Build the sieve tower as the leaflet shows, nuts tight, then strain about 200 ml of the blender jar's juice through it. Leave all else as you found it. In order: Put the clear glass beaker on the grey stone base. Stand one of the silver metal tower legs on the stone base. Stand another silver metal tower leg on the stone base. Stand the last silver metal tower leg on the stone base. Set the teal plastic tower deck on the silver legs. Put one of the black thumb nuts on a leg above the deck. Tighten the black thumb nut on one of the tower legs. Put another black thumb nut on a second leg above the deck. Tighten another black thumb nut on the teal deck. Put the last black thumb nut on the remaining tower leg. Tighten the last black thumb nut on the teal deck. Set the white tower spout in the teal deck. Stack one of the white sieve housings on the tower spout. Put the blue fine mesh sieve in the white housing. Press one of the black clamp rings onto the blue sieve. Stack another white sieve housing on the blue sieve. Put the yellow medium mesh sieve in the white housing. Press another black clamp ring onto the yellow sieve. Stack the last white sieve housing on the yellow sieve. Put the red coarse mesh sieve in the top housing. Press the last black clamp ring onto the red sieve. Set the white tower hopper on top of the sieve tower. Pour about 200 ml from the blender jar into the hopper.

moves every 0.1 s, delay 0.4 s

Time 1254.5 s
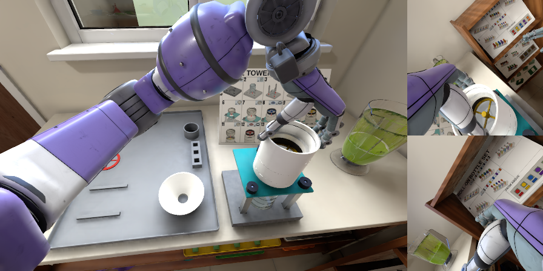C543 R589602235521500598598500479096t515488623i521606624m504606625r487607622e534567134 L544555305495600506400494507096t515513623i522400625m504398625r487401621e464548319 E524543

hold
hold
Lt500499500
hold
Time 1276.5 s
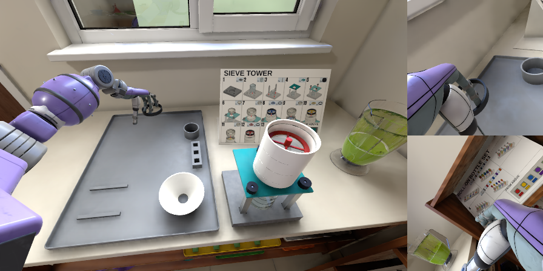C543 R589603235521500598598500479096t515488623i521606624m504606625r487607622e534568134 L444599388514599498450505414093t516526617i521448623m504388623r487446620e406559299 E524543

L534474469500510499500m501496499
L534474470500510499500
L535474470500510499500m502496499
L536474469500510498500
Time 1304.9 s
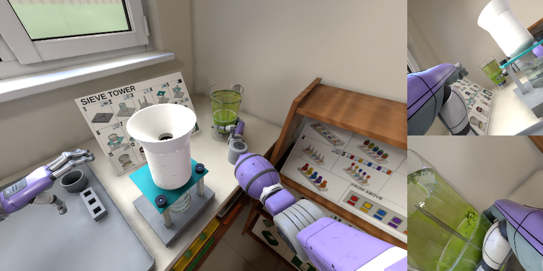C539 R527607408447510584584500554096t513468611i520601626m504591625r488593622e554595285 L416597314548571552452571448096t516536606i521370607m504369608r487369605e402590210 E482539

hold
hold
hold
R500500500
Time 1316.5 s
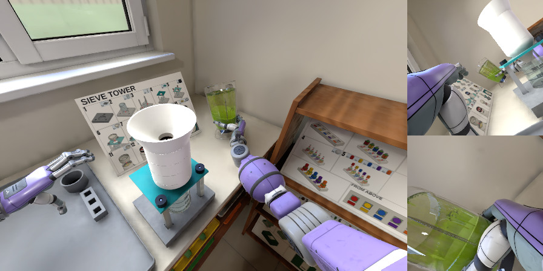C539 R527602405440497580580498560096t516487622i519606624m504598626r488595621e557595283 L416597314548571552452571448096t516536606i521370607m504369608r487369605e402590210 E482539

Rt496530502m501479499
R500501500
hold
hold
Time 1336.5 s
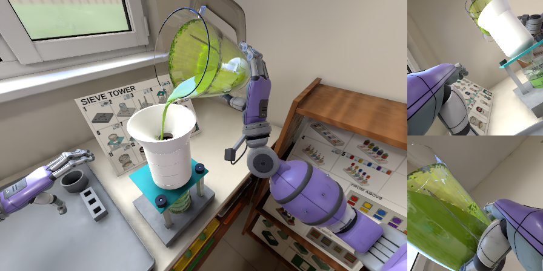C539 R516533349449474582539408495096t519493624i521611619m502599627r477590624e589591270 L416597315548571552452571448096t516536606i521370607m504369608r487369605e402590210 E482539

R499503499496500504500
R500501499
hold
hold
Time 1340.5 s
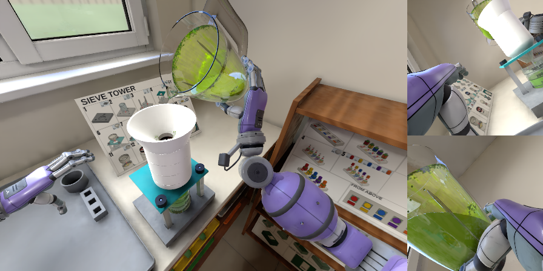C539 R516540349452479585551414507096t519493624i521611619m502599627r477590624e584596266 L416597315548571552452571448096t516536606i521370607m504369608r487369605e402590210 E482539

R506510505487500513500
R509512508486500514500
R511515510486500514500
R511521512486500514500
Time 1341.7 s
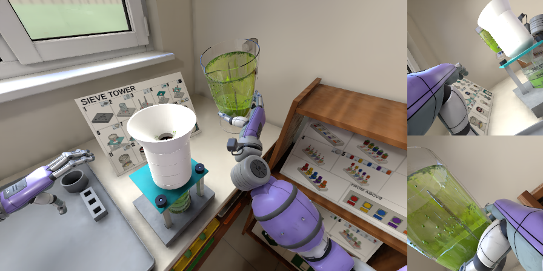C539 R525563362456500590582458540096t519494624i521611619m501599627r476590624e573604259 L416597315548571552452571448096t516536606i521370607m504369608r487369605e402590210 E482539

R501521536494499506500
R501522534495499505500
R501523532495499504500
R501526528496499503500
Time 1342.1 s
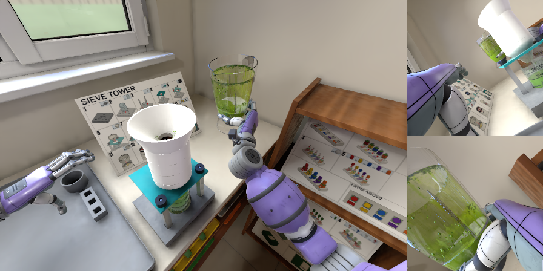C539 R527575377455506589585473545096t519494624i521611618m501599627r476590624e569603265 L416597315548571552452570448096t516536606i521370607m504369608r487369605e402590210 E482539

R501526525497499502500
R501527522498499502500
R501528520498499501500
R501529518498499501500
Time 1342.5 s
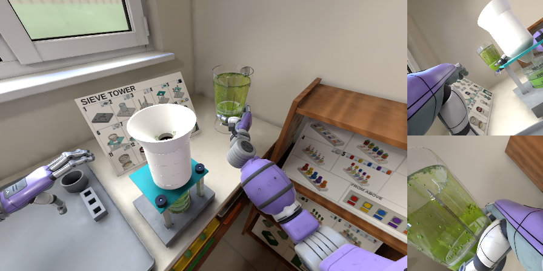C539 R527586391453510587586483548096t519494624i521611618m501600627r476590624e563601273 L416597315548571552452570447096t516536606i521370607m504369608r487369605e402590210 E482539

R501526515499499501500
R501520509
R500512503
R500507500
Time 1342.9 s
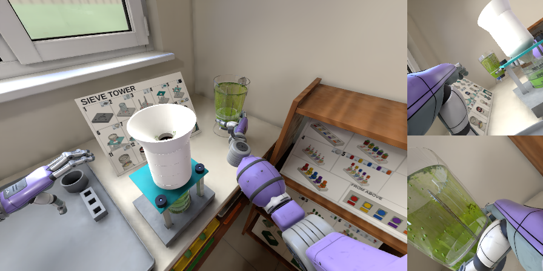C539 R528599401451511586586488550096t519494624i521611618m500600627r476590624e558599278 L416597314548571552452570447096t516536606i521370607m504369608r487369605e402590210 E482539

R500505500
R500501500
hold
hold
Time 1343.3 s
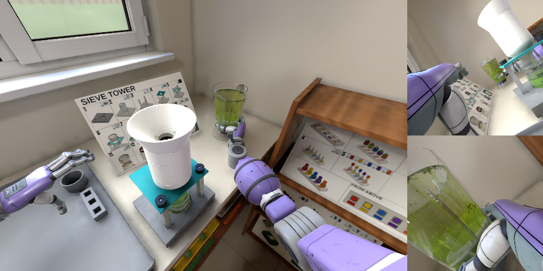C539 R528607405450512586585489551096t519494624i521611618m500600627r476590624e554597282 L416597314548571552452570447096t516536606i521370607m504369608r487369605e402590210 E482539

R500501500t497511501m502489500r502493500
Rt499500500m499500500r499500500
Rt500499500i500501499m500501500r500501500
R501500500t500499500i500502498m500501500r500501500
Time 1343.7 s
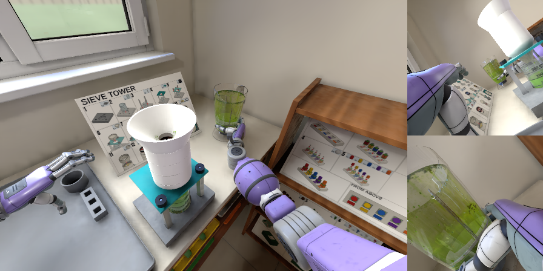C539 R528608405450512586585489551096t520494624i521611618m501600627r476590624e554597282 L416597315548571552452571448096t516536606i521370607m504369608r487369605e402590211 E482539

Rt501499500i500504498m500502499r500502501
Rt502500501i500504498m500503499r499503501
Rt501492498i500511493m501511495r503517495
Rt499484492i500512493m502513493r505519492
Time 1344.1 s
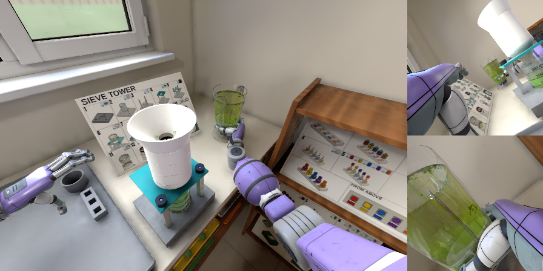C539 R528609405450511586585489551096t518490623i521612618m501601627r476592624e554597282 L416597315548571552452571448096t516536606i521370607m504369608r487369605e402590211 E482539

Rt498476483i500511493m503520487r507527486
Rt497481484i500506496m502514490r506517490
Rt498492492i500503498m501512491r506515490
Rt497500499i500502499
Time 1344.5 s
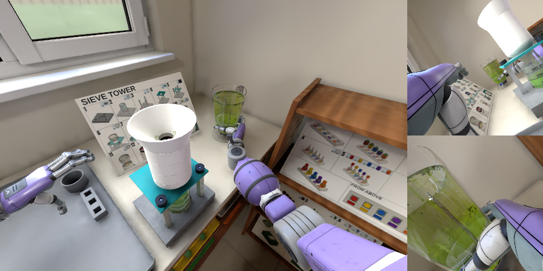C539 R528608405450511586585489551096t518484622i521620613m501608624r477602623e554597282 L416597315548571552452571448096t516536606i521370607m504369608r487369605e402590211 E482539

R501500497499500501500t499502501r503505496
R505500493498500504500
R508499486497501507500m501500500
R511497479497504507500e513511480
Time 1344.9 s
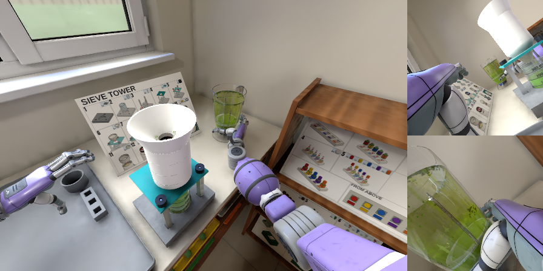C539 R528608405450511586585489551096t516464607i521629607m503627611r485626609e554597282 L416597315548571552452571448096t516536606i521370607m504369608r487369605e402590211 E482539

R512495474498506505500e512511477
R512492474499508502500e507511477
R511488476500510500500e501510481
R510484477501512500500i500499501
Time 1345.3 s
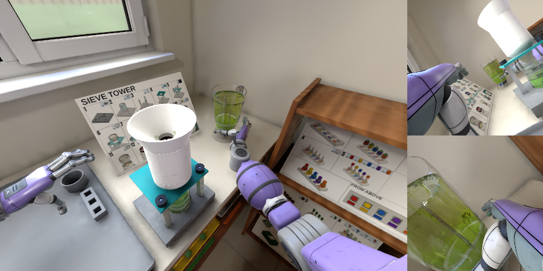C539 R530608400451511586587497550096t515466608i521630607m504628610r487629606e555599278 L416597315548571552452571448096t516536606i521370607m504369608r487369605e402590211 E482539

R509483482501511500500i500498502
R507487487500508500500
R504492492500505500500
hold
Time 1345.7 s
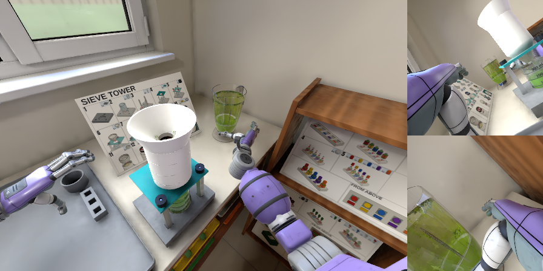C539 R536604390462511592592500538096t515466608i521630607m504628610r487629606e559603269 L416597315548571552452571448096t516536606i521370607m504369608r487369605e402590211 E482539

R500499499
R500500500
hold
hold
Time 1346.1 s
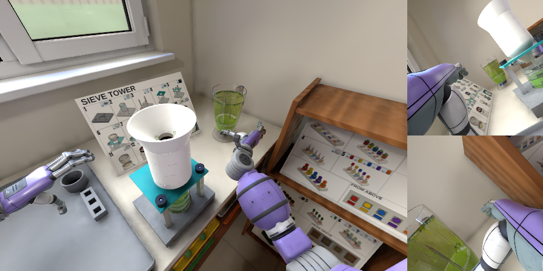C539 R539599385472511595596499528096t515466608i521628609m504628610r487629606e557605265 L416597315548571552452571448096t516536606i521370607m504369608r487369605e402590211 E482539

hold
hold
hold
hold
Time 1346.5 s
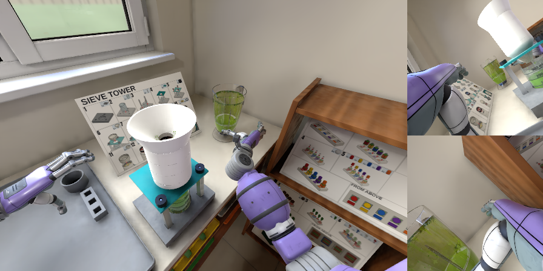C539 R539599384472511595596499528096t515466608i521628609m504628610r487629606e557606265 L416597315548571552452571448096t516536606i521370607m504369608r487369605e402590211 E482539

hold
hold
hold
hold
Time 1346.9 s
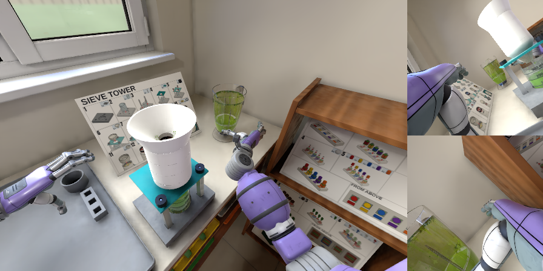C539 R539599385472511595596499528096t515466608i521628609m504628610r487629606e557606265 L416597315548571552452571448096t516536606i521370607m504369608r487369605e402590211 E482539

hold
hold
hold
hold
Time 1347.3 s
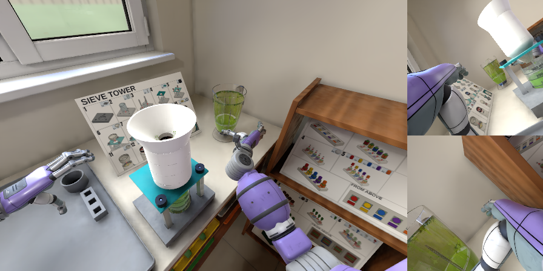C539 R539599385472511595596499528096t515466608i521628609m504628610r487629606e557606265 L416597315548571552452571448096t516536606i521370607m504369608r487369605e402590211 E482539

hold
hold
hold
hold
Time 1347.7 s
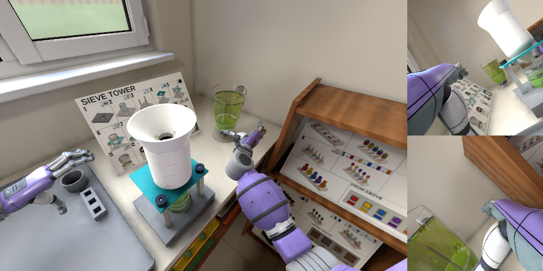C539 R539599385472511595596499528096t515466608i521628609m504628610r487629606e557606265 L416597315548571552452571448096t516536606i521370607m504369608r487369605e402590211 E482539

done
